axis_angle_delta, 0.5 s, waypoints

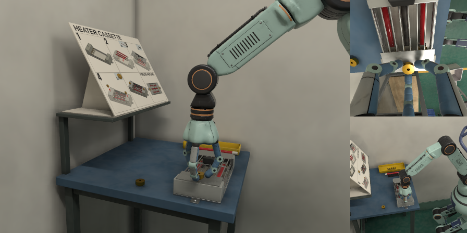R 444 91 69, 0 -1 -100, -89 47 0, 30, tips 0 -23 146, 19 12 145, -20 11 146. Base. Camera 215 718 345, 43 -88 -18, -90 -44 3

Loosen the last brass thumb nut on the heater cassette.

position: 0.0 0.1 0.0; rotation: 0.00 -0.01 -1.00 67.9; gripper: 3.5; thumb: 0.0 -0.2 0.1; index: 0.3 0.1 0.1; middle: -0.2 0.2 0.1
base: -0.1 0.0 0.0
